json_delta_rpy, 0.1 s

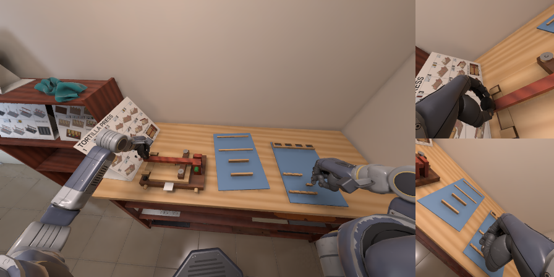R 304 -391 261, -1 0 -100, 100 1 -1, 0, tips 21 44 80, 17 48 124, 6 44 75, -10 40 66, -22 38 59. L 564 262 160, -1 1 -100, -100 2 1, 24, tips 16 -27 124, 23 -67 125, 6 -67 125, -10 -40 59, -21 -40 54. Base. Camera 113 -8 702, 70 -6 -72, -9 -100 0

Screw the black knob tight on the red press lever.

{"right": {"position": {"x": -0.1, "y": 0.4, "z": 0.2}}, "left": {"rotation": {"roll": 0.0, "pitch": 0.1, "yaw": -10.8}, "grip": 0.09, "thumb": {"thumb_x": 0.2, "thumb_y": -1.7, "thumb_z": -1.0}, "middle": {"middle_x": -0.1, "middle_y": 1.5, "middle_z": -1.0}, "ring": {"ring_x": 0.2, "ring_y": -0.6, "ring_z": -1.0}}}
